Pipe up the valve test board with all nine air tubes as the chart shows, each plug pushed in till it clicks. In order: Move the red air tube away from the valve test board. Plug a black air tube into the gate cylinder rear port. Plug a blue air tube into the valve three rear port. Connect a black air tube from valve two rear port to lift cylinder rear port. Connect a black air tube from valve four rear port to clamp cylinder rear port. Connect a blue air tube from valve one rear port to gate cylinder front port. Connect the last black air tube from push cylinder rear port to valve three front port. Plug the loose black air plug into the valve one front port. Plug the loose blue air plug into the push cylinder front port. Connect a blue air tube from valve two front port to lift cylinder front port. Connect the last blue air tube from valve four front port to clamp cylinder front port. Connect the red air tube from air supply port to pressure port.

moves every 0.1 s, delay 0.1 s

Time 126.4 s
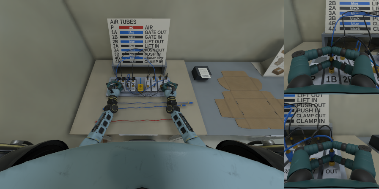C560 R552648362500500600600500500000t519495609i519507609m481509609r481491609e568617240 L451645362500499600600500500000t519505610i519493610m481490608r481509609e437617238 E500560

R500512501 Lt500492493i500513489m500511492r500489492
L501510502i500514488m500511491r500489491
Lt500491493m500512491r500488491
Lt500491492m500512490r500488490
Lt500490492i500515487m500513490r500487490
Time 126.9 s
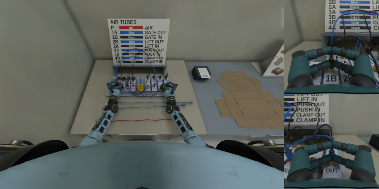C560 R552649363500499600600500500000t519495609i519507609m481509609r481491609e568617242 L451647363500499600600500500000t519505609i519493610m481490608r481509609e437617240 E500560

Li500516487m500514489r500487489
Lt500490491i500516486
Lm500514488r500486488
R500506501t500507493i500487488m500488490r500512490 L501505501t500494494i500511490m500510492r500490492
R500501501t500496497i500500495m500499496r500501496 L500501501t500504498i500499496m500501497r500500497
R500499501t500490499i500510499m500508500r500492500 L500500501t500510499i500490499m500493500r500508500
R500499499t500489501i500512501m500510501r500490501 L500500499t500511501i500488501m500491501r500510501
R500496488500499500500t500490502i500511502m500510502r500490502 L501496489500500500500t500510502i500489502m500491502r500510502
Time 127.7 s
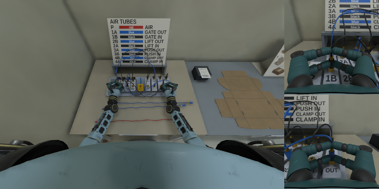C560 R552649361499501600600500501001t519491607i519508607m481511607r481489607e568617238 L451647361500500600600500500002t519509608i519491608m481489607r481511607e437617237 E500560

R500493473499498500500m500505501r500495501 L500494474498502500500t500505501i500495501m500495501r500505501
R500489464494494500500i500502500m500501500r500499500 L500489464494507500500i500498500m500499500r500501500
R500485464489489499500 L501486463490512501500
R499484471485485499500m500499500 L501485470486515502500
R499485479483483498500 L502487477484516502500
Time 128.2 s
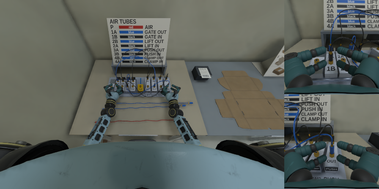C560 R551646352494507600600500506021t519481609i519519609m481519609r481481609e569616227 L451644352506506600600500494021t519518609i519481609m481481609r481519609e435616226 E500560

R500487485482483497500 L501489483483516503500
R501489488482483496500 L500490486482516504500
R503490490481484494500 L499492488482516505500
R504491491482484493500 L499492489482516506500
R505492492482485493500 L498493490483516507500
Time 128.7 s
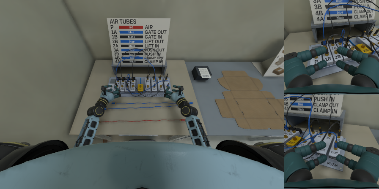C560 R551641344472533590595500530021t519481609i519519609m481518609r481481609e572614219 L452640344527531591596500471021t519518609i519481609m481481609r481519609e432614218 E500560

R506493493482485492500 L497494491483515508500
R507493493482485492500 L497495490483515508500
R508493493482484491500 L496495490482515509500
R509494492483484490500 L495495489483515510500
R510494492484484489500 L494496488483515511500
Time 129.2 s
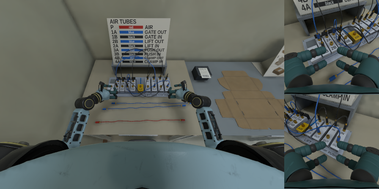C560 R553639341459558571586500550021t519481609i519519609m481518609r481481609e582613226 L452638339541555573587501451021t519518609i519481609m481481609r481519609e422613223 E500560

R511495491485484488500 L493497487484515511500
R512497491485483488500 L493498487485516511500
R512498490486483488500 L492499487486516512500
R513499490486483487500 L492500486487516512500
R514500489487483487500 L491502485487517513500
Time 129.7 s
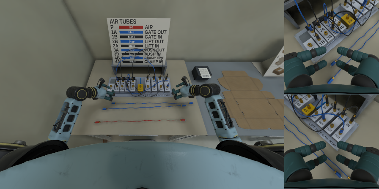C560 R557638336457578546572499569021t519481609i519519609m481518609r481481609e594609237 L449638333543576548574501433021t519518609i519481609m481481609r481519609e411610233 E500560

R514502489488482486500 L490503485488517513500
R514504488490481487500 L490505484489518514500
R514505488491481486500 L490506484490517514500
R514507488492481486500 L491508484491518514500
R514509488493481486500 L491510484491518514500
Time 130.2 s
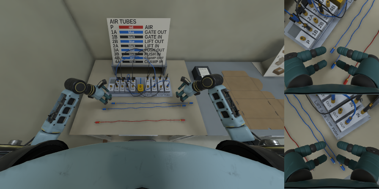C560 R563639331465591522552499586021t519481609i519519609m481518609r481481609e602603246 L445640326536590525556501417021t519518609i519481609m481481609r481519609e403605241 E500560

R515512488493481486500 L490512484492519514500
R514514487494480486500 L490514484493519514500
R513517488495480486500 L491516484495519514500
R512520488496480486500 L492519484496519514500
R512524488497480486500 L492524485496519515500
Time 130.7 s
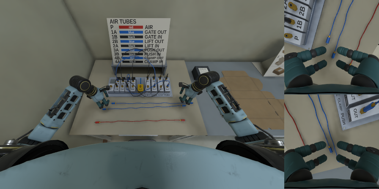C560 R569645326480598505525500597021t519481609i519519609m481518609r481481609e606599251 L441645320521598507531500405021t519518609i519481609m481481609r481519609e399601246 E500560

R511528489498480486500 L493528486497518515500
R509531491499483488500 L494531489498515513500
R506530494500487491500 L496530492499512509500
R503522496500492495500 L498521496500507506500
L499511498
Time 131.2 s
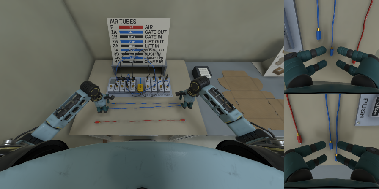C560 R574657322498600500499500600021t519481609i519519609m481518609r481481609e606598252 L438657314502600500507500400021t519518609i519481609m481481609r481519609e399600248 E500560

L500503499500501501500
hold
hold
R499513498501500498500t500504500i500496500m500497500r500504500 L500513499500499502500t500497500i500504500m500503500r500496500
R498526497501500496500t500503498i500496498m500497498r500504498 L500525500500499504500t500497498i500504498m500504498r500496498
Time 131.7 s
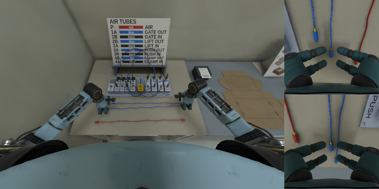C560 R574660322500600500496500600021t519481609i519519609m481518609r481481609e606598252 L438660314500600500504500400021t519518609i519481609m481481609r481519609e399601248 E500560

R498532497t500503500i500497500m500497500r500503500 L500531499t500497500i500503500m500503500r500497500
R499527499500500497500t500503499i500496498m500495498r500504498 L500526500t500497499i500504498m500504498r500496498
R500519499t500499501i500500501m500501501r500499501 L500519499t500501501i500500501m500499501r500501501
R500511499t500500501m500500501r500500501 L500512499t500500501m500500501r500501501
R500506498 L500506498i500499501r500501501
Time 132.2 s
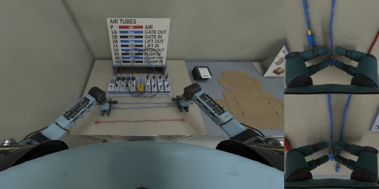C560 R574670321504600500496501600012t519485608i519514608m481514608r481486608e602601253 L438670314496600499505500400013t519515608i519486608m481486608r481514608e402603249 E500560

R500502499
hold
hold
Rt500505500i500495500m500495500r500505500 Lt500495499i500505500m500505500r500495500
hold
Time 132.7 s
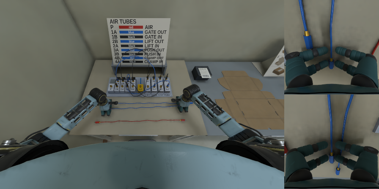C560 R574672321505600500496500600014t519485609i519515609m481515609r481485609e602602253 L438672314496600500505500400013t519515609i519485609m481485609r481515609e403604249 E500560

Rt500505500i500495500m500495500r500505500 Lt500495500i500505500m500505500r500495500
Rt500505500i500495500m500495500r500505500 Lt500495500i500505500m500505500r500495500
Rt500505500i500495500m500501500r500499500 Lt500495500i500505500m500499500r500501500
Rt500505500i500495500m500501500 Lt500495500i500505500m500499500r500501500
Rt500506499i500495500r500499499 Lt500498499i500504498m500506497r500495497
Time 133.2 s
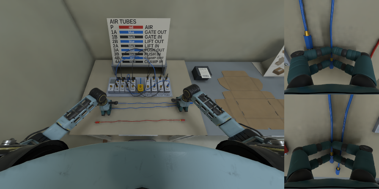C560 R574672321505600500496500600000t519493610i519508609m481511610r481489610e602602253 L438671314496600500505500400000t519507609i519492609m481489610r481511610e403604249 E500560

Rt500506499i500494500 Lt500498498i500504497m500507497r500493497
Rt500502498i500498498m500499499r500501499 Lt500498497i500504496m500507497
Rt500505496i500494495m500494497r500505498
Rt500505495i500493494r500506497
hold
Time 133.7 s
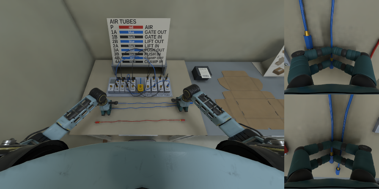C560 R574672321505600500496500600000t519495611i519508611m481510609r481490609e602602253 L438671314496600500505500400000t519506609i519493609m481491610r481510609e403604249 E500560

hold
R500495499m500495497 L500495499
R500488499t500505496i500492495r500505497 L500489499
R499477499500502502500t500506495i500492494m500494496r500506496 L500478500500498498500
R497466500500504503500i500491494r500507496 L500468501501496496500
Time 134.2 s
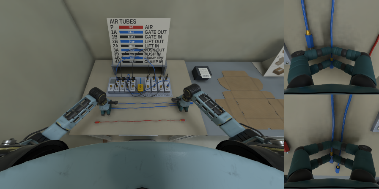C560 R574669321505600500496500600000t519495611i519507610m481509609r481490609e602601253 L438669314496600500505500400000t519506609i519493609m481491610r481510610e402603248 E500560

R492452501500509507500t500507495i500490493m500493495r500507495 L501456503501492492500
R486443504501512510500m500492495r500508495 L503449505501488489500
R481442506501515513500t500507494i500489492m500492494r500508494 L504448507502485487500
R477446508501516516500m500491494r500509494 L506453509503483485500
R475455509502516518500t500508493i500488491m500491493r500509493 L506460511503483485500
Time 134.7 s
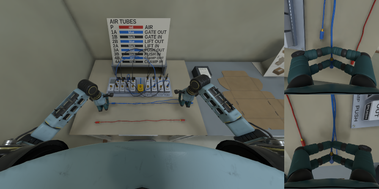C560 R569649323493600502510499599000t519495610i519507610m481509609r481490609e605599252 L439651316509600503520501402000t519506609i519493609m481491610r481510610e399601247 E500560

R474462510503515519500i500488490m500490492r500510492 L508466512504483485500
R474469510505514520500t500509493i500487490 L509471513505484485500
R474474510506514520500m500489492r500511492 L509475514506484484500
R474478511507513520500t500509492i500486489m500489491r500512491 L510478515507484484500
R474481511507513520500m500488491 L510481515508485484500
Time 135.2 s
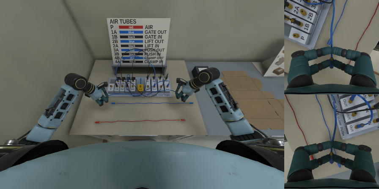C560 R558635328467594511532500595000t519495610i519507610m481509609r481490609e602601252 L443638322529595513542500409000t519506609i519493609m481491610r481510610e399602245 E500560

R475484511508512520500t500510492i500485488m500488490r500513490 L511484515509485485500
R475487511509512520500t500510491i500485487m500487489 L511486516510486485500
R476490511510511520500r500514489 L512488516511486485500
R476491511511511520500t500511490i500484486m500486488 L512490516512486485500
R476493511512511519500r500514488 L512492515513486486500
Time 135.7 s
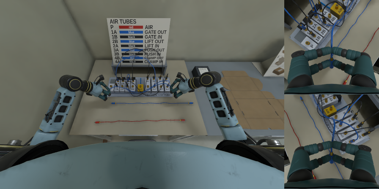C560 R547628333446579529547500588000t519495610i519507610m481509609r481491609e596607247 L448631330544584533561500420000t519506608i519493609m481491610r481510610e404605241 E500560

R475495511513512519500i500483485m500485487r500515487 L512493516513486486500
R475497511513512518500t500512490i500483484 L512495515514487486500
R475498511513512518500t500512489i500482483m500484486r500516486 L512497515514487487500
R475500511514512517500 L512498515515487487500
R475501511514513516500m500483485r500516485 L512499515515487488500
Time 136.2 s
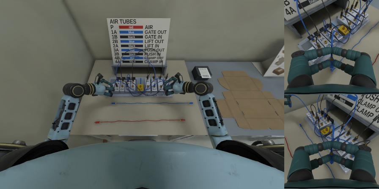C560 R536626339434555551561500579000t519495610i519507610m481509609r481491609e586613238 L453628337550566556575500434000t519506608i519493609m481491610r481510610e412610234 E500560

R475503511515514515500 L511501514516487489500
R475504511515514514500 L511502513516487490500
R475505512515515513500 L511503513517486490500
R475506512515516512500 L511504513517486491500
R476508512514518510500 L510505512516485491500
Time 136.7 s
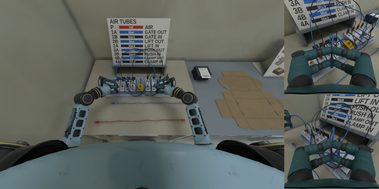C560 R526627345437529572576500565000t519495610i519507610m481509609r481491609e572616230 L457629345546543578586500449000t519506608i519493609m481491610r481510610e424614227 E500560

R477510512513520509500m500484485 L509506512516484492500
R478511511512521507500 L509507512516484493500
R478511511511522505500 L509509512516483495500
R481513512508523503500 L508510512515482496500
R484516513506524502500 L507512513514481497500
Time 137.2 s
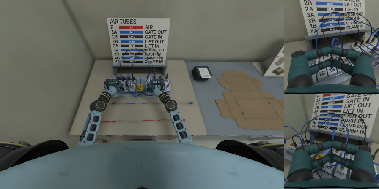C560 R517630351459507591591500541000t519495610i519507610m481509609r481491608e560617228 L460631351530519594595500470000t519506608i519493608m481491610r481510610e436616223 E500560

R488519514504524501500 L506515515513481498500
R489520515504523500500 L505518517511481499500
R492519516503520500500 L504520518509483499500
R493517516503516500500 L503519517506487500500
R497512511 L503513512504492500500
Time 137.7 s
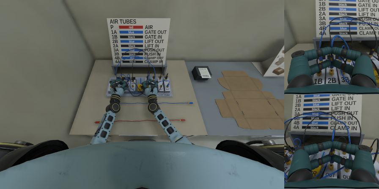C560 R513638358490501600600500510000t519495610i519507610m481509608r481491608e557617238 L461638358504502600600500496000t519506608i519493608m481491610r481510610e444617229 E500560

hold
L501501501500499500500
R500499499
hold
hold
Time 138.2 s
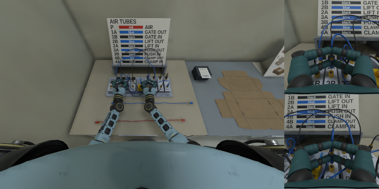C560 R513640360496500600600500504000t519495610i519507610m481509609r481491608e553617243 L462640360500500600600500500000t519506608i519493608m481491610r481510610e445617234 E500560

R500505499 L499505499
R501509499 L499510498
R501511498 L499512498t500497499i500504498m500506496r500493496
R501510499 L499510498t500497498i500505497m500507495r500493495
R501509499 L499508499m500508495r500492495
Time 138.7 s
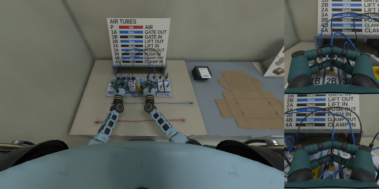C560 R513643360496500600600500504000t519495610i519507610m481509609r481491609e554617244 L461643360500500600600500500000t519506608i519493609m481491610r481510610e444618235 E500560

R501508499 L500508499t500497497i500506495m500508494r500492494
R501507499r500517485 Lt500496497i500507495m500509494r500491494
Lm500509493r500490493
Lt500495497i500508495m500510493
Li500508494m500510492r500489492
